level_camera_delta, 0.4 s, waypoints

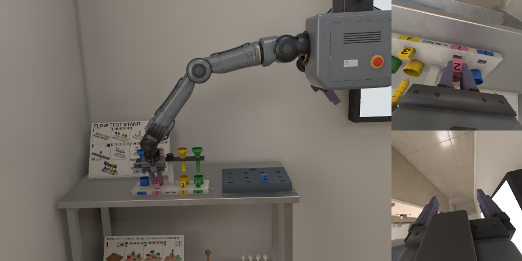R 607 239 1666, 57 81 -10, 16 0 99, 94. L -203 544 1581, 2 93 37, -100 0 7, 21. Camera 606, -1 20 98, 100 5 0

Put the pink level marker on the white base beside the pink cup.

R500500500500500500500 L501509500500500500494
